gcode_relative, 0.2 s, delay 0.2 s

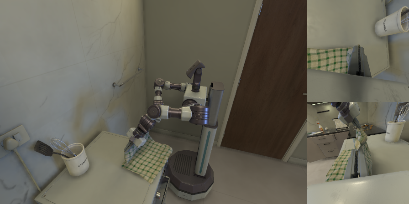R 336 391 1028, 6 100 -5, 99 -6 12, 4. L 372 664 1030, 49 39 -78, 85 -40 34, 2. Camera 15 1168 1683, 30 -83 -48, -94 -33 -1

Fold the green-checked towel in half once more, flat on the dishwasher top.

T1 G91 G1 X-18.9 Y2.0 Z-18.3 A-1.4 B-6.1 C3.4 S0.4
T2 G91 G1 X-20.2 Y1.8 Z-20.2 A-0.5 B-3.3 C0.0 S0.0
